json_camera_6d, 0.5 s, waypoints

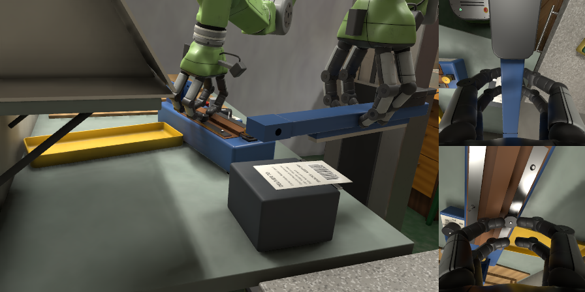R -47 -62 784, -18 88 44, -61 25 -76, 17, tips 19 -17 131, 18 15 131, -18 12 129, -18 -11 129. L 196 -47 534, -5 94 35, 52 32 -79, 29, tips 19 22 146, 18 -22 145, -18 -22 146, -18 22 146. Base. Camera 292, 5 -94 -35
{"right": {"position": [-0.047, -0.062, 0.784], "rotation": [0.775, 0.402, -0.488, -0.605, 0.251, -0.755], "gripper": 0.017, "thumb": [0.019, -0.017, 0.131], "index": [0.018, 0.015, 0.131], "middle": [-0.018, 0.012, 0.129], "ring": [-0.018, -0.011, 0.129]}, "left": {"position": [0.196, -0.047, 0.534], "rotation": [0.856, -0.139, 0.499, 0.515, 0.324, -0.794], "gripper": 0.029, "thumb": [0.019, 0.022, 0.146], "index": [0.018, -0.022, 0.145], "middle": [-0.018, -0.022, 0.146], "ring": [-0.018, 0.022, 0.146]}, "base": [0.000, 0.000, 0.000]}

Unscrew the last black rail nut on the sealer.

{"right": {"position": [-0.048, -0.055, 0.766], "rotation": [0.833, 0.021, 0.553, 0.518, 0.322, -0.792], "gripper": 0.001, "thumb": [0.019, -0.013, 0.128], "index": [0.018, 0.007, 0.127], "middle": [-0.018, 0.008, 0.127], "ring": [-0.018, -0.007, 0.127]}, "left": {"position": [0.196, -0.048, 0.534], "rotation": [0.858, -0.139, 0.494, 0.511, 0.322, -0.797], "gripper": 0.015, "thumb": [0.019, -0.010, 0.130], "index": [0.018, 0.024, 0.116], "middle": [-0.017, 0.023, 0.116], "ring": [-0.017, -0.023, 0.120]}, "base": [0.000, 0.000, 0.000]}
